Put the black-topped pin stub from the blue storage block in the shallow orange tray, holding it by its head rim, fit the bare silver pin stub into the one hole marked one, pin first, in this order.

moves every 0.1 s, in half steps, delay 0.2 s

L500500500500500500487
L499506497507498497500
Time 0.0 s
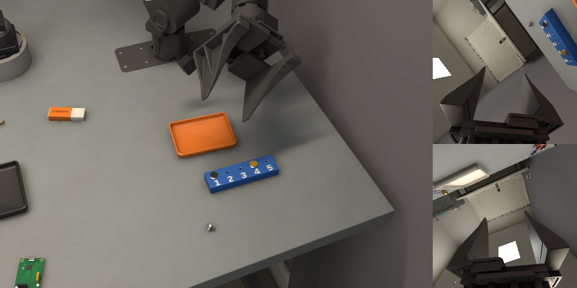C549 R348672387551517415586481548075 L505671415497515401577563507075

L495514492517496492485
L493520489527496484500
L495518485533496478489
L496520483535496474500
L495520485536498473488
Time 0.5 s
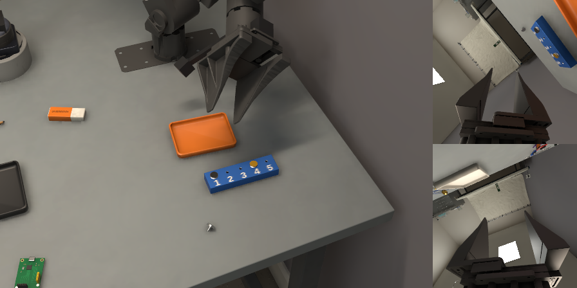C549 R348672387551517415586481548075 L504675413500528404581557517036

L492520486536500473500
L495520485536502473500
L495522485536504473500
L495524485535506470500
L494522487533508469500
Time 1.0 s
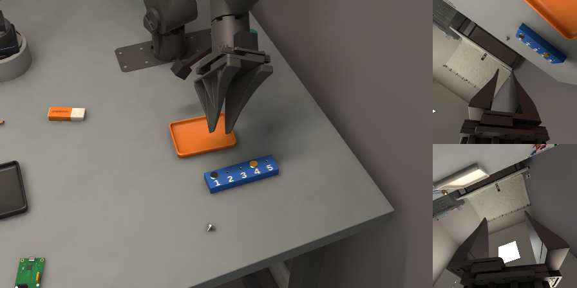C549 R348672387551517415586481548075 L503679411508549413589537528024

L496520488533508469500
L496524488532508471500
L497532486531508472500
L497538489525508478500
L496542495517506484500
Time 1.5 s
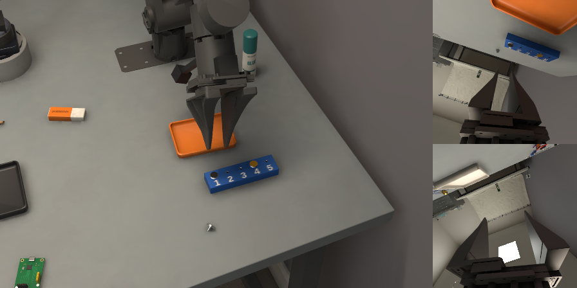C549 R348672387551517415586481548075 L502685408516566426595510529024

L497532498
L499518497502502497500
hold
L498512503
hold
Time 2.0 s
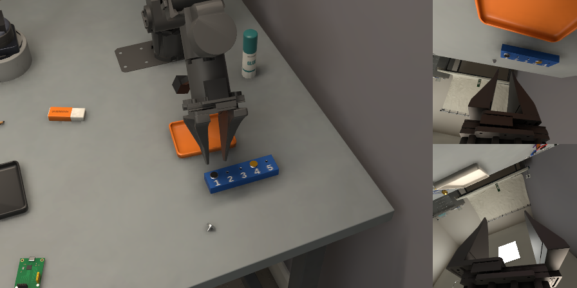C549 R348672387551517415586481548075 L501690407519571432596500527024

hold
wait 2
L498514499504504498496
L497522498507506497500
L495530497508506498500
L497532498508508498500
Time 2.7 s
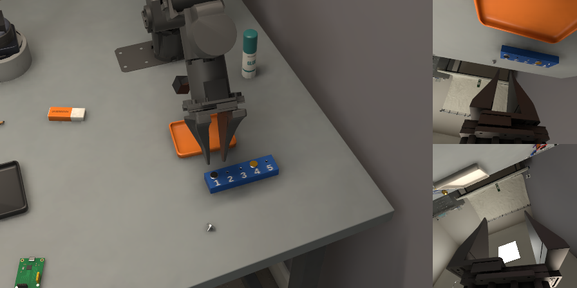C549 R348672387551517415586481548075 L501691407519571432596499526020

L498532499508508498500
L498532499508508498500
L498528499508506498500
L497522501
hold
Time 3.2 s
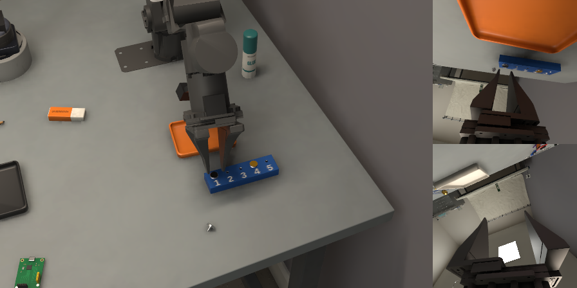C549 R348672387551517415586481548075 L501696407517574436597497522020

L498510499
L497510501503502499500
hold
hold
L499510502503502499496
hold
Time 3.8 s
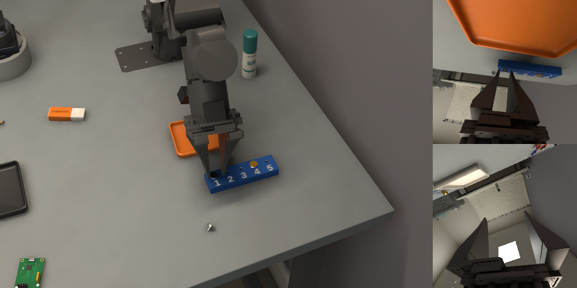C549 R348672387551517415586481548075 L501698406517575437598496522020

L496510502503502499496
hold
L498510503504502500497
hold
L498510503504502500497
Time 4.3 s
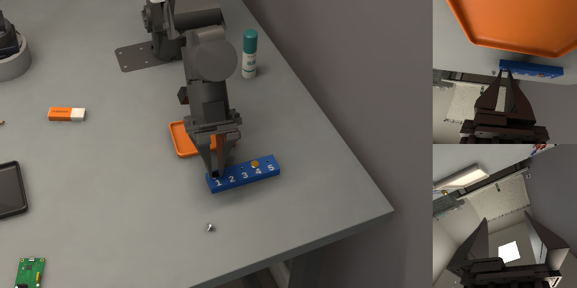C549 R348672387551517415586481548075 L501698406517575436598496521012

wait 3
L501492503502502501500
L503474502500500500500
L499456506
L497444517498498499500
L492448547498494499500
L485464580498488499500
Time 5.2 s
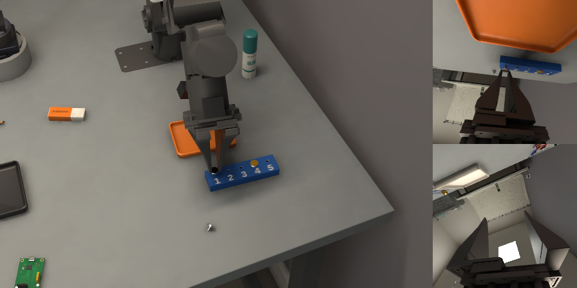C549 R348672387551517415586481548075 L501694408517576437598496521011

L483488600500486500500
L478516607503486502500
L480540589505490503500
L485550566
L490556543504496500500
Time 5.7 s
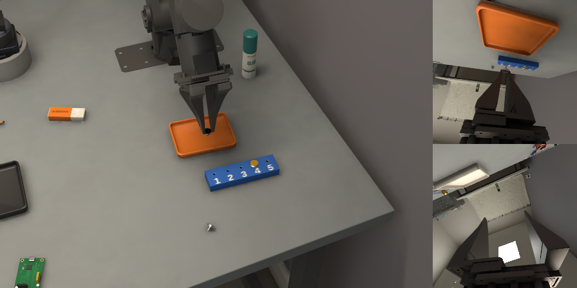C549 R348672387551517415586481548075 L498690423522575438596496529011

L494554525504496500500
L498536511
hold
L499510502
hold
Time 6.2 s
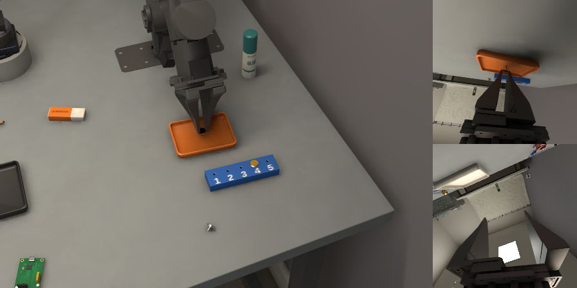C549 R348672387551517415586481548075 L496698430523576439595496531011

L499510506502498501520
hold
hold
hold
hold
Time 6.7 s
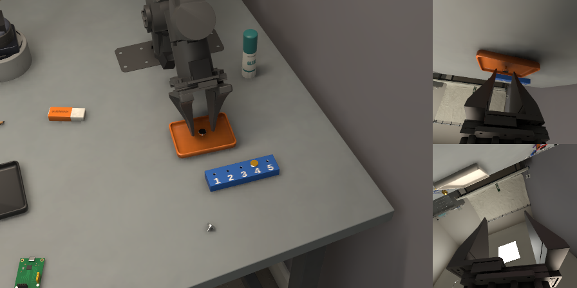C549 R348672387551517415586481548075 L496699430523576439595496531031

hold
L501488498502502501500
L501468491503506499500
L502458471507518497500
L507458448510528495500
L508470434515538495500
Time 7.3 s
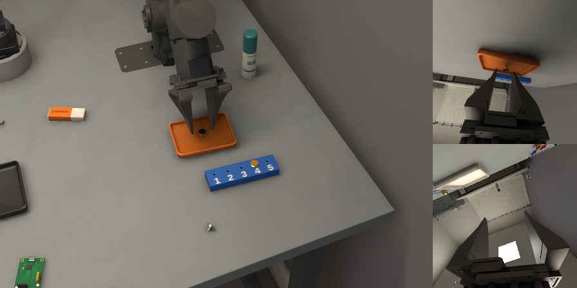C549 R348672387551517415586481548075 L496697430522577440596496529031

L506482433518542497500
L508492434518542497500
L508498434518542497500
L505500435515544498500
L505502432514544500500
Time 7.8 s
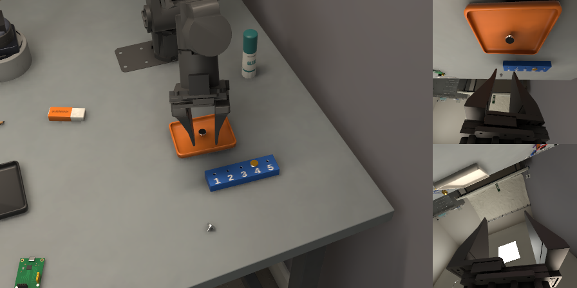C549 R348672387551517415586481548075 L498692415507584446600491498031

L506502430513544501500
L507504429513546501500
L507506429511546502500
L506508430510546504500
L506514430508544505500
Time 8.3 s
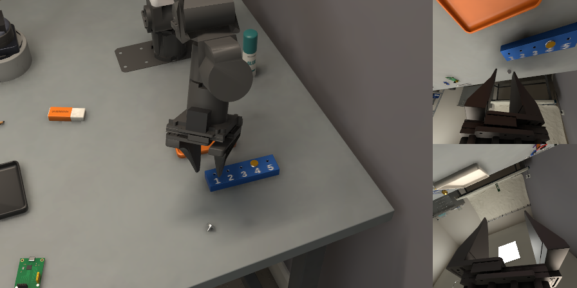C549 R348672387551517415586481548075 L499693400490588454593492465031

L506520430507542504500
L506526445504532505500
L505530461502522504500
L504524479
hold
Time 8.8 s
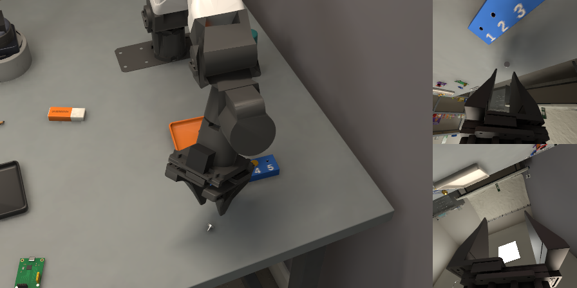C549 R348672387551517415586481548075 L500696387477589461580495441031

hold
hold
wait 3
L501512498502498501496
L502520501505496503500
L502526504507494504496
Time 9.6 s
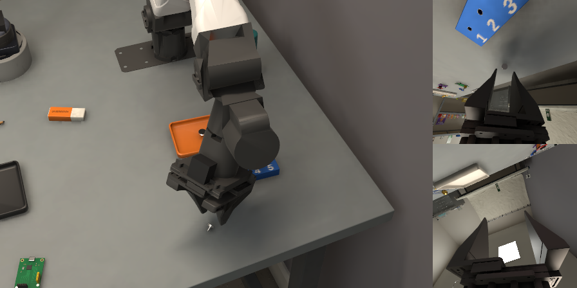C549 R348672387551517415586481548075 L500698387476589462579496439027

L501530503
L500528500505496503496
L500524500
L500520500
L500514500
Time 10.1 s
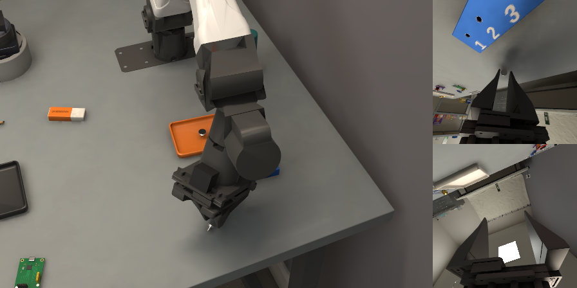C549 R348672387551517415586481548075 L500702387475590465581499441019

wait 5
L500512500502498501496
hold
L501512503503498502496
hold
L498510503503500502497
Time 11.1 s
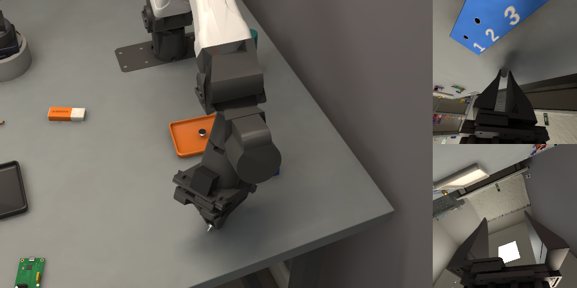C549 R348672387551517415586481548075 L500702387475590465581499441015

hold
L501512503503498502497
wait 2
L501488503503500499500
L502468504504500498500
L506450513514500490500
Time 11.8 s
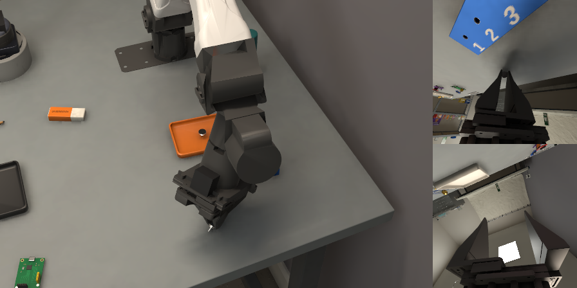C549 R348672387551517415586481548075 L500702387475590465581499441011

L508440521523502479500
L506442528527506472500
L504454531531508470500
L502468534533508469500
L500478533536508468500
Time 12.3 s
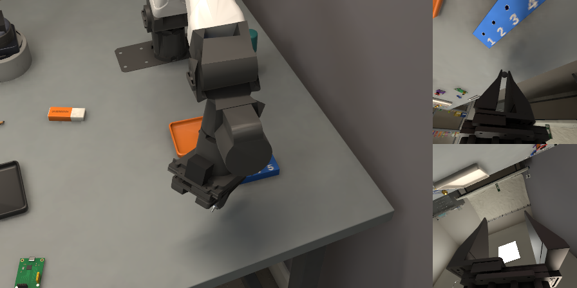C549 R348672387551517415586481548075 L501693392487597481580498440011

L499486532536510466500
L499492532534510465500
L500494531531512465500
L499496528529514464500
L499500528529516464500
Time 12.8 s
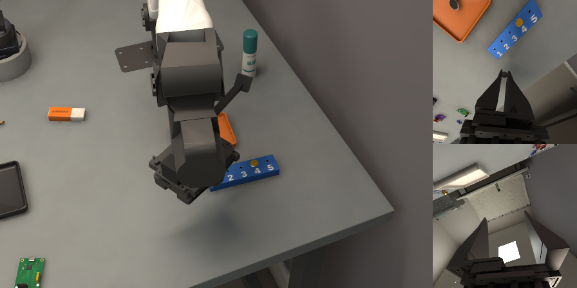C549 R348672387551517415586481548075 L501689400511599506574495433011

L498504529528516463500
L499508528527518465500
L500514531527518465500
L500528531523514470500
L500538526518510478500
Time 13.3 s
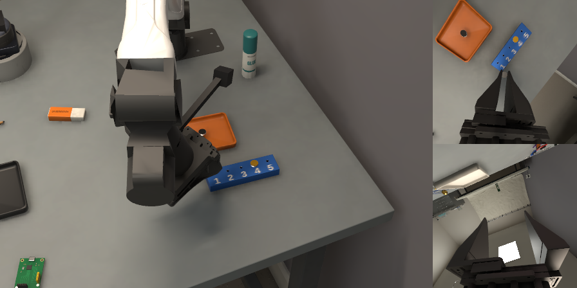C549 R348672387551517415586481548075 L501689404535592519565491425011

L501532517513504487500
hold
hold
hold
hold
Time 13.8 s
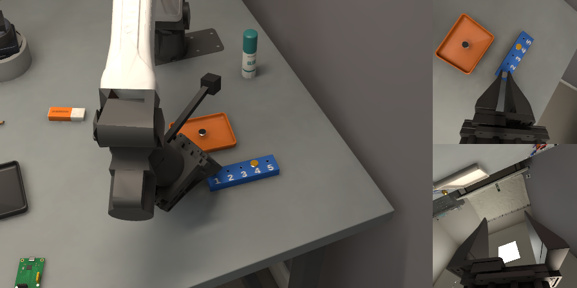C549 R348672387551517415586481548075 L501693408546585525560491421011

hold
hold
L500510504500496496500
L500512507498490492500
L501512506496488491500
L500510504498488492500
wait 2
L499502497499500497500
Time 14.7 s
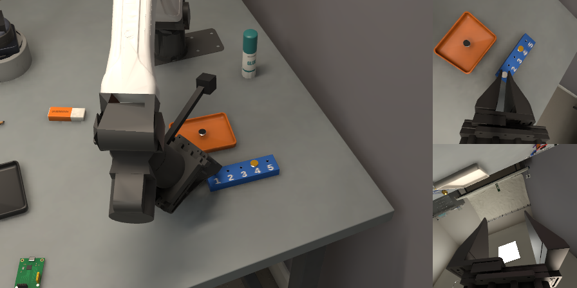C549 R348672387551517415586481548075 L501694409548584526565487425011

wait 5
L500500496503504499500
L500500496503508502500
L500502496
L499504497504504500500
L500510500
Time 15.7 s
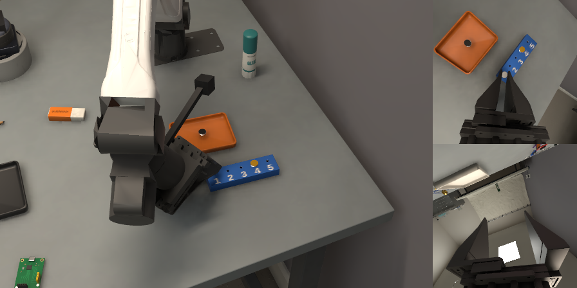C549 R348672387551517415586481548075 L501695409548584527564488424011

L499514502502502501500
L499516502500502500500
L499520502
hold
hold
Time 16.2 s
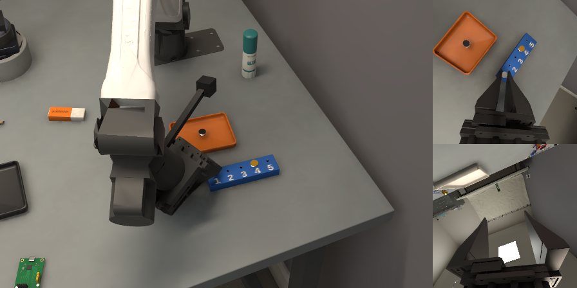C549 R348672387551517415586481548075 L501696409548584527564488424011

hold
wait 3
L501508503502502501509
hold
hold
hold
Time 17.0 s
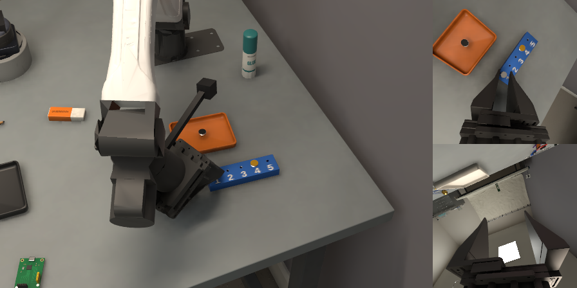C549 R348672387551517415586481548075 L501696409548584527563488423020

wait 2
L497490501500500500500
L496472502497500501507
L496448510490496501500
L494428513479492503509
L491416522470486507500
L489418533467484508500
L487426539469482509500
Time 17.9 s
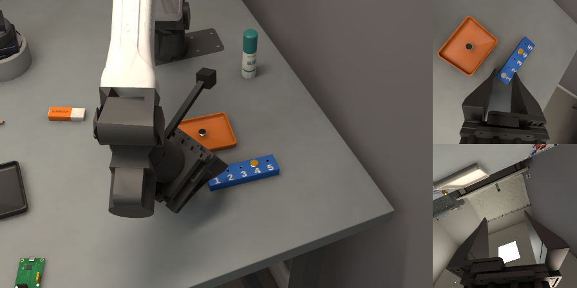C549 R348672387551517415586481548075 L501689410547585523565484426036

L488436538473480509500
L493450531479482508500
L496464526484486507500
L498478518491490504500
L499486513
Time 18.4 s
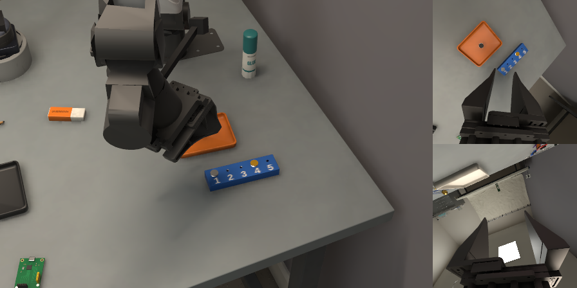C549 R348672387551517415586481548075 L499676415541591509574473438036

hold
L500494507
hold
hold
hold
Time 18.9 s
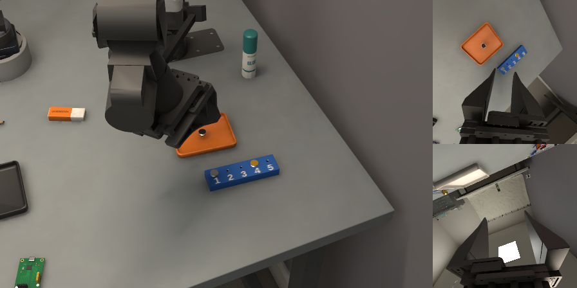C549 R348672387551517415586481548075 L499674417540592507576472441036

hold
hold
hold
hold
hold
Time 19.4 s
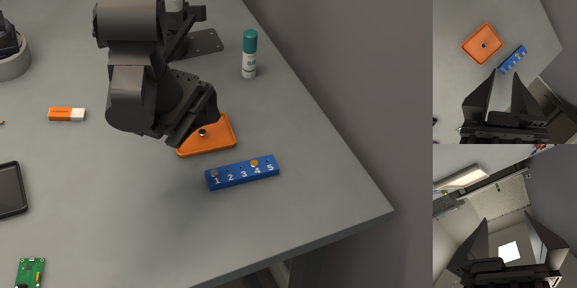C549 R348672387551517415586481548075 L499674417540592507576472441036

hold
hold
hold
hold
hold
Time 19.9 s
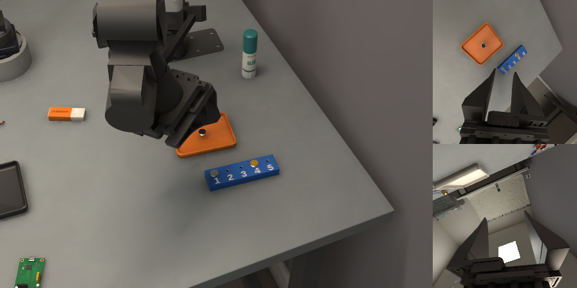C549 R348672387551517415586481548075 L499674417540592507576472441036

done
